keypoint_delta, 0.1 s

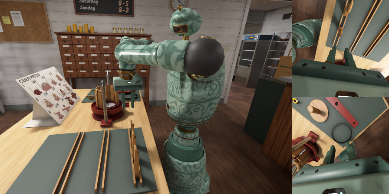R -148 212 1130, 0 100 -1, 49 1 87, 34. L -71 250 555, -1 100 1, -96 -1 -29, 26. Base. Camera 442, 1 36 93, 100 -2 0

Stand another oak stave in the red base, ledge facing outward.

R500500500500500500500500500 L514521471501501504503501495 B500500500
